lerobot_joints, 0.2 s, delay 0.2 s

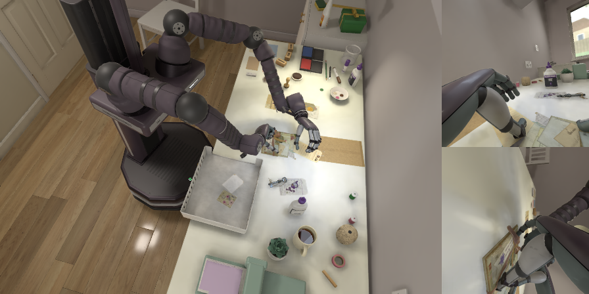R joints -2 76 6 96 -98 -31 -45, 602 147 13, 54 48 -69, -67 74 0, 71, tips 15 -18 140, 15 102 141, 7 35 80, -9 32 70, -22 32 63. L joints 45 88 32 69 -116 -43 50, 743 164 34, 28 -75 -60, -74 23 -63, 51, tips 11 -8 137, 21 -75 141, 4 -75 141, -12 -75 136, -28 -77 121. Torso joints 538. Camera 786 -651 1131, -28 48 -83, 86 52 0
{"right_j1.pos": -1.7, "right_j2.pos": 75.8, "right_j3.pos": 6.3, "right_j4.pos": 95.6, "right_j5.pos": -97.7, "right_j6.pos": -30.6, "right_j7.pos": -45.4, "right_grip.pos": 62, "right_thumb_x.pos": 15.1, "right_thumb_y.pos": -17.6, "right_thumb_z.pos": 139.8, "right_index_x.pos": 15.0, "right_index_y.pos": 101.7, "right_index_z.pos": 140.5, "right_middle_x.pos": 6.7, "right_middle_y.pos": 35.3, "right_middle_z.pos": 79.8, "right_ring_x.pos": -8.8, "right_ring_y.pos": 32.2, "right_ring_z.pos": 70.1, "right_little_x.pos": -22.5, "right_little_y.pos": 31.9, "right_little_z.pos": 62.6, "left_j1.pos": 45.4, "left_j2.pos": 88.0, "left_j3.pos": 32.0, "left_j4.pos": 69.0, "left_j5.pos": -115.7, "left_j6.pos": -42.6, "left_j7.pos": 49.8, "left_grip.pos": 45, "left_thumb_x.pos": 10.7, "left_thumb_y.pos": -8.4, "left_thumb_z.pos": 136.5, "left_index_x.pos": 21.0, "left_index_y.pos": -74.6, "left_index_z.pos": 140.5, "left_middle_x.pos": 4.1, "left_middle_y.pos": -74.8, "left_middle_z.pos": 140.6, "left_ring_x.pos": -12.4, "left_ring_y.pos": -75.1, "left_ring_z.pos": 136.1, "left_little_x.pos": -27.7, "left_little_y.pos": -77.1, "left_little_z.pos": 121.1, "t1.pos": 538.5}

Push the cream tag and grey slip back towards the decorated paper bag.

{"right_j1.pos": -1.8, "right_j2.pos": 76.1, "right_j3.pos": 6.1, "right_j4.pos": 95.3, "right_j5.pos": -98.0, "right_j6.pos": -30.8, "right_j7.pos": -44.9, "right_grip.pos": 61, "right_thumb_x.pos": 18.9, "right_thumb_y.pos": -15.9, "right_thumb_z.pos": 140.5, "right_index_x.pos": 16.5, "right_index_y.pos": 101.9, "right_index_z.pos": 141.3, "right_middle_x.pos": 6.7, "right_middle_y.pos": 35.4, "right_middle_z.pos": 79.9, "right_ring_x.pos": -8.8, "right_ring_y.pos": 32.2, "right_ring_z.pos": 69.7, "right_little_x.pos": -22.5, "right_little_y.pos": 31.7, "right_little_z.pos": 62.4, "left_j1.pos": 46.1, "left_j2.pos": 87.9, "left_j3.pos": 32.0, "left_j4.pos": 70.5, "left_j5.pos": -115.8, "left_j6.pos": -42.6, "left_j7.pos": 48.9, "left_grip.pos": 55, "left_thumb_x.pos": 14.3, "left_thumb_y.pos": 1.9, "left_thumb_z.pos": 136.6, "left_index_x.pos": 20.9, "left_index_y.pos": -74.9, "left_index_z.pos": 140.5, "left_middle_x.pos": 4.1, "left_middle_y.pos": -74.9, "left_middle_z.pos": 140.8, "left_ring_x.pos": -12.4, "left_ring_y.pos": -75.2, "left_ring_z.pos": 136.1, "left_little_x.pos": -27.6, "left_little_y.pos": -77.3, "left_little_z.pos": 121.1, "t1.pos": 538.0}
